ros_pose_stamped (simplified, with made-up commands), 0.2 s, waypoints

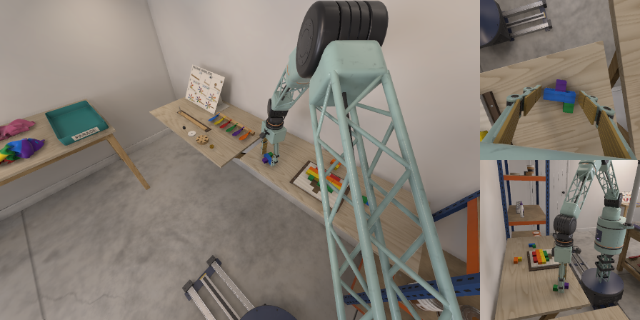R 679 632 35, 0 0 -100, 37 93 0, 101. Base. Camera 37 265 790, 49 47 -74, 69 -72 0
pose: {position: {x: 0.6789, y: 0.6318, z: 0.0354}, orientation: {x: 0.187, y: 0.982, z: -0.001, w: 0.001}}
gripper: {position: 0.1008}
base: {forward: 0.0000, left: 0.0000, turn_left: 0.000}

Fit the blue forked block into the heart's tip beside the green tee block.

pose: {position: {x: 0.6789, y: 0.6318, z: 0.0355}, orientation: {x: 0.187, y: 0.982, z: -0.001, w: 0.001}}
gripper: {position: 0.0688}
base: {forward: 0.0001, left: 0.0000, turn_left: 0.000}
